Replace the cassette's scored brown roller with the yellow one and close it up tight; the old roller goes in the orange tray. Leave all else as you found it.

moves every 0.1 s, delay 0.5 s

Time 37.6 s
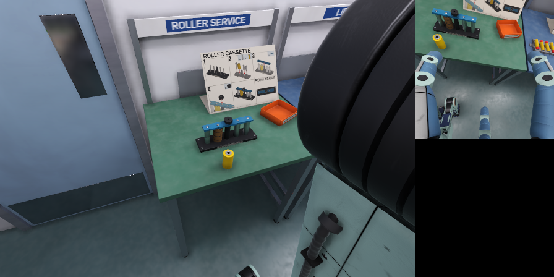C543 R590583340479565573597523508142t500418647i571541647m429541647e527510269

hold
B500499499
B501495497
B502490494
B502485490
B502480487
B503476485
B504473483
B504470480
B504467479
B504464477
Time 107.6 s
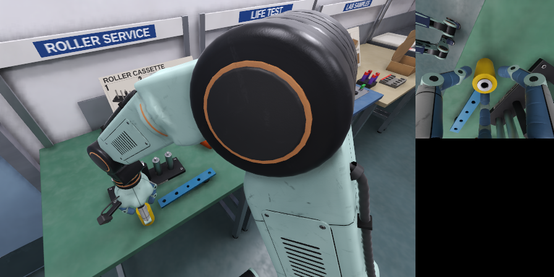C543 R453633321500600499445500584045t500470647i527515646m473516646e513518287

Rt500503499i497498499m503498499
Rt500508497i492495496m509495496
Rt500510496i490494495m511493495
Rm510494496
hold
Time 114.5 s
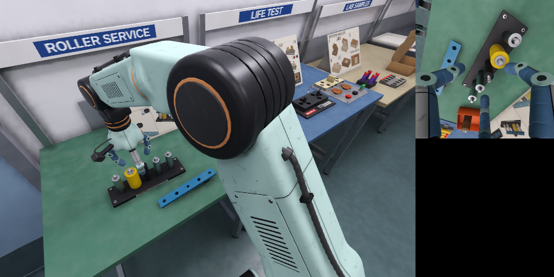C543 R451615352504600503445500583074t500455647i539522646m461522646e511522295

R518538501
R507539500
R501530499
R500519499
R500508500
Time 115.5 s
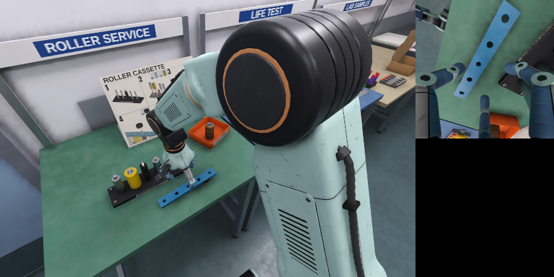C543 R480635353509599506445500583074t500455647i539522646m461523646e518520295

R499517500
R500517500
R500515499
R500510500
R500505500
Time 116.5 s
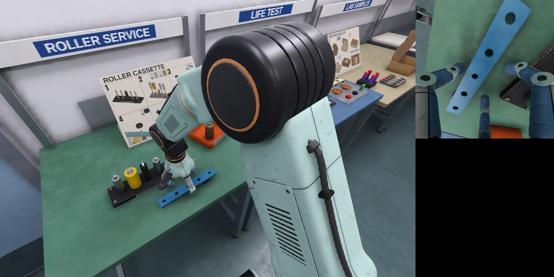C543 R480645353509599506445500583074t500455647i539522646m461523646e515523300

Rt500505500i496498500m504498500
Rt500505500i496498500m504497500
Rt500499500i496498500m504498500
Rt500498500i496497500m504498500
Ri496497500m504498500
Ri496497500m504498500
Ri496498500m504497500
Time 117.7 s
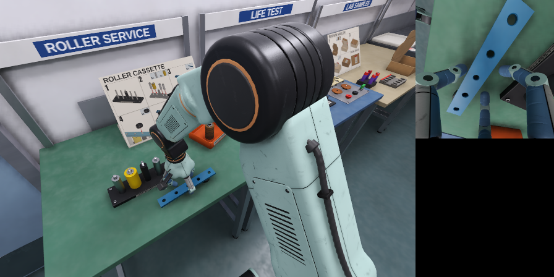C543 R480645353509599506445500583057t500459647i530517646m470518646e515523300

Ri496498500m504498500
Ri496498500m504498500
Ri496498500m504498500
Ri496498500m504497500
Ri496497500m504497500
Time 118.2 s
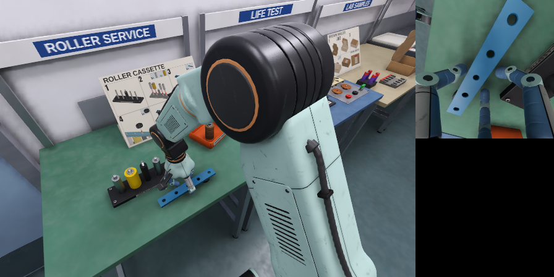C543 R480645353509599506445500583048t500459647i524514646m476514646e515523300

Ri496497500m504497500
Ri496497500m504498500
Ri496498500m504498500
Ri496498500m504498500
Ri496498500m504498500
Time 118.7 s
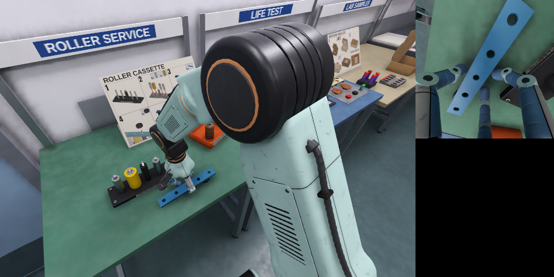C543 R480645353509599506445500583039t500459647i518511646m482511646e515523300

Ri496497500m504497500
Ri495497500m504497500
Ri495497500m505497500
Ri495497500m505497500
Ri497498500m505497500
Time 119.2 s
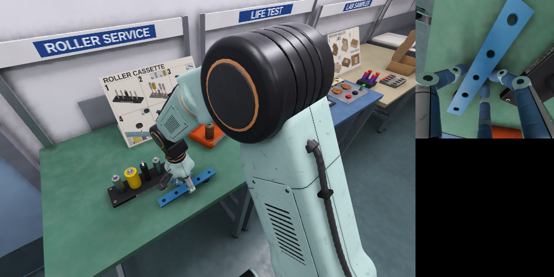C543 R480645353509599506445500583031t500459647i512507647m488507647e515523300

Rt500505499i495497496m505497496
Rt500510498i490494492m510494492
Rt500513497i486492490m513492490
hold
hold
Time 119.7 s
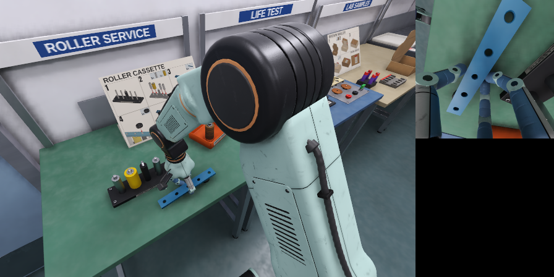C543 R480645353509599506445500583024t500458647i507505648m492505647e515523300

R500493500
R500485500
R500473500499500500500
R500461500498500501500
R499453501
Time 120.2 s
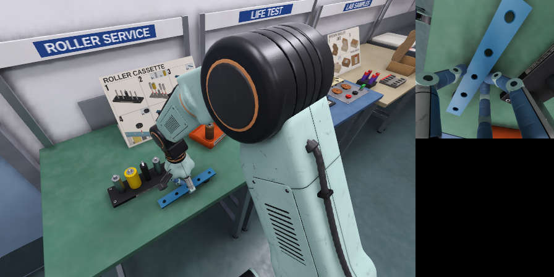C543 R480645353509599506445500583020t500460646i506503646m494503646e515523300

R495451502498501502500
R481459505498501502500
R467469509498500502500
R456484511498500501500
R451495512498501501500
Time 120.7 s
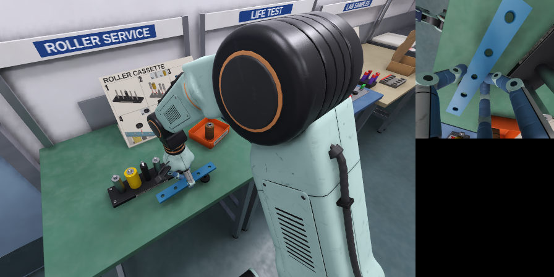C543 R480631353508600505445500583020t500460646i506503646m494503646e520518293

R450500512498500502500
R452501512498500502500
R461503510499500502500
R471506507500500502500
R485509504
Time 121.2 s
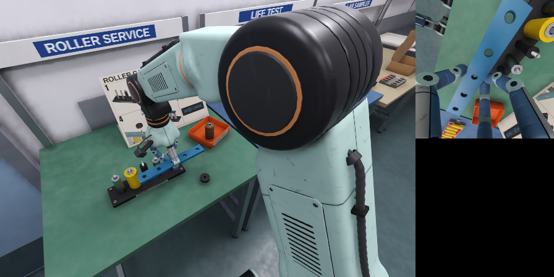C543 R467615356505600502445501584019t500460646i506503646m494503646e517520294

R494510501500500501500
R499506500
hold
hold
R500500500
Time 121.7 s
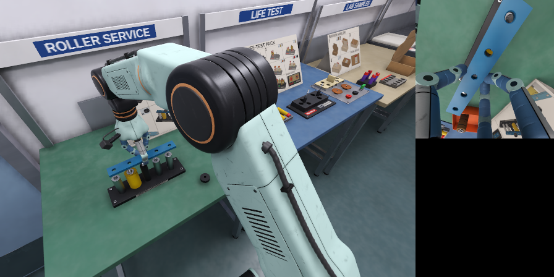C543 R445616361502600499446502584019t500460646i506503646m494503646e504531304

hold
R500502500499500500500
R500503500499500499500
R499504500
R499505500
R500505500
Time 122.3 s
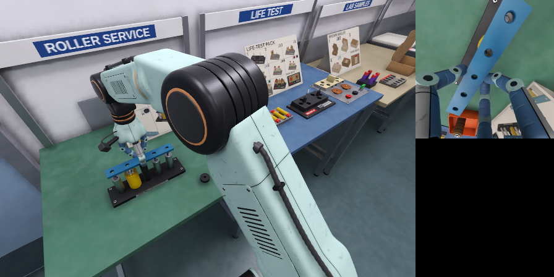C543 R443619362502600499446502584019t500460646i506503646m494503646e502532305

R501505500
R500505500
R500505500
R500505500
R500505500
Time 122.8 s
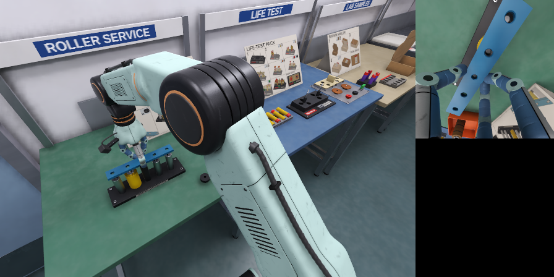C543 R443621362502600498446503584019t500460646i506503646m494503646e501534306

R500504500
R500503500
hold
R500501500
hold
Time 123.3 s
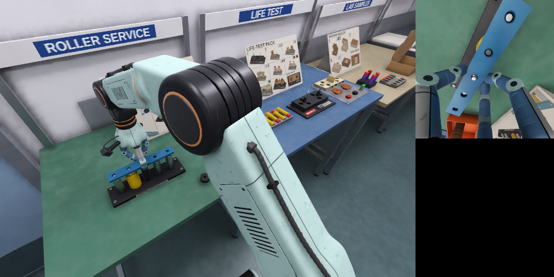C543 R443624362502600498446503584019t500460646i506503646m494503646e501534306

hold
Rt500509498i490494494m509494494
Rt500503499i497498498m503498498
Rt500499500i501501500m499501500
Rt500497500i503502500m497501500
Rt500495500i504502500m496502500
Rt500483500i524514500m475514500
Rt500484500i531518500m468518500
Rt500492500i525514500m475514500
Rt500503500
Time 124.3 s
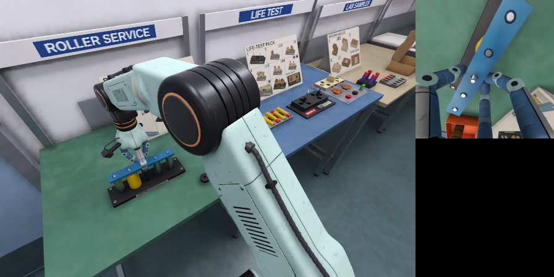C543 R443625362502600498446503584023t500458646i507504646m493505646e501535306

Rt500507500
Rt500509500i502501500
Rt500509500
hold
hold
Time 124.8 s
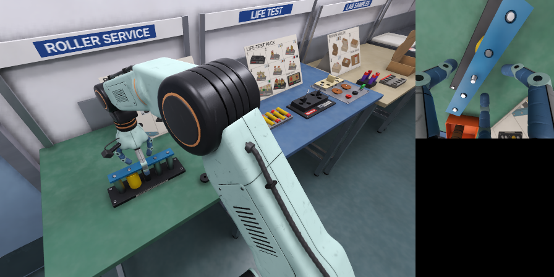C543 R443625362502600498446503584077t500443646i536521646m464521647e501535306

hold
hold
R500493500500497500500
R501484500500494500500t500505500i496498500m504498500
R506477500500489501500
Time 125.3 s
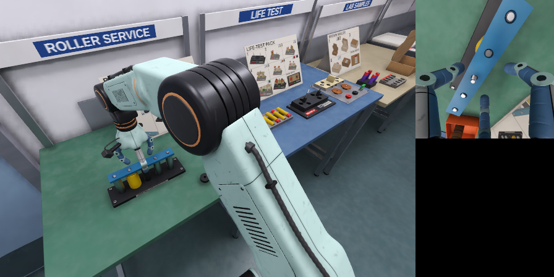C543 R443625362502600498446503584073t500455646i538522646m462522646e501535306

R513475499500485501500t500505500i496498500m504498500
R526483498500483500500t500505500i496497500m504498500
R538493498500483500500t500501500i499499500m501499500
R544498498500483500500t500504499i494497499m506496499
R544499498500483500500t500502500i498499500m502499500
R544500498500482500500t500504499i495497499m505497499
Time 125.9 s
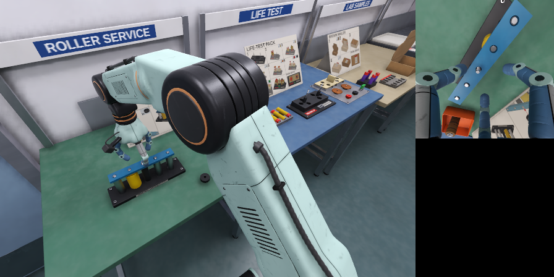C543 R445618362502600498436502577066t500460647i535521646m464521646e502532305

R545500498500482500500t500500501i500500501m501500500
R545500497500483500500m499500501
R544500497500483500500m498501501
R541502498499483500500
R537507498500484500500
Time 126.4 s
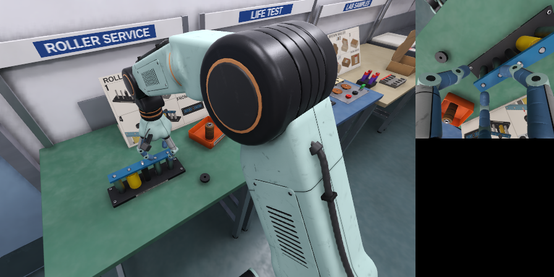C543 R465615361501600500415501552055t500464646i531518646m469518646e515523299

R531519498500487500500
R522530499500492500500
R512538500
R504538500
R501529500
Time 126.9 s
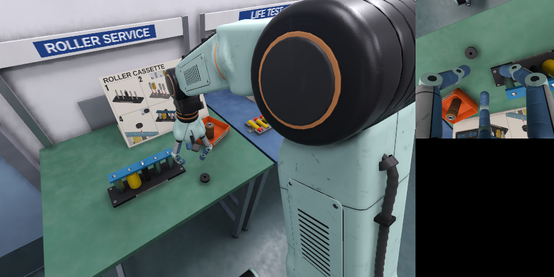C543 R489616359500600500402500522056t500464647i531518647m469518647e526516291

R500517499
R500508499
hold
hold
hold
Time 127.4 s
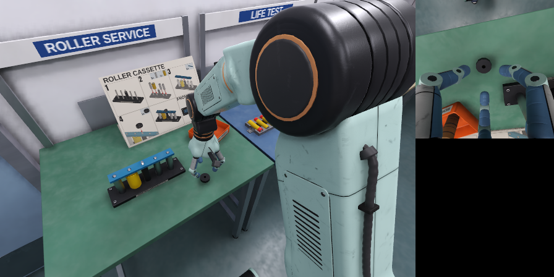C543 R497633359500600499401500512056t500464647i531518647m469518647e526518295

R501506501t500502500i499499500m502499500
R501513501
R501518501
R501518500
R500516500
R500511500
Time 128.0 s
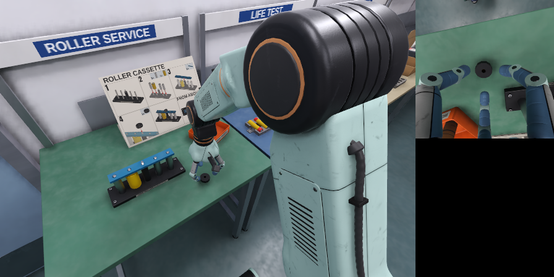C543 R497636359500600500401500512056t500464647i531518647m469518647e525519298

hold
hold
R500500500
hold
Rt500506500i495497500m505498500
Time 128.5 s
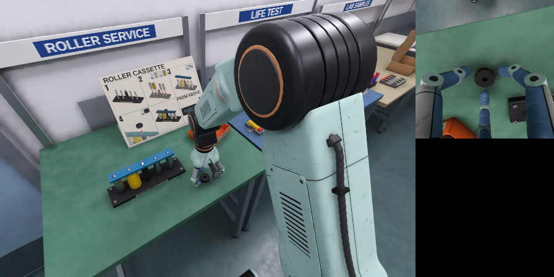C543 R498644359500600500401500512052t500466647i530517647m471517647e523522302

hold
Rt500506500i495497500m505497500
Rt500506500i495497500m504497500
Rt500506500i495497500m504497500
Rt500506500i495497500m505497500
Ri495497500m505497500
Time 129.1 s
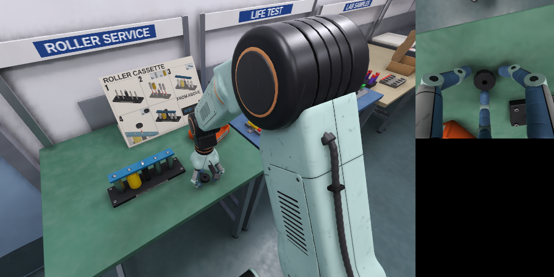C543 R498646359500600500401500512050t500468647i529516647m472516647e522522303

Rt500504498i495497498m504498498
Rt500508496i489494495m510494495
Rt500513494i484491491m515491492
Rm516491492
hold
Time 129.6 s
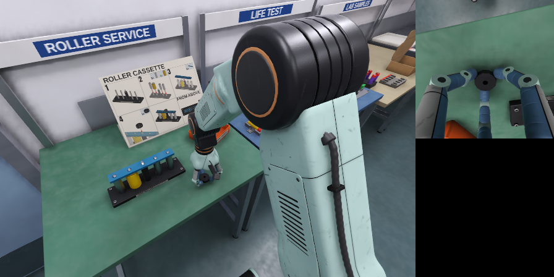C543 R498646359500600500401500512033t500477648i522512647m478513647e522522303

Rm516493493
hold
hold
R500492500500497500500
R500483500500493500500
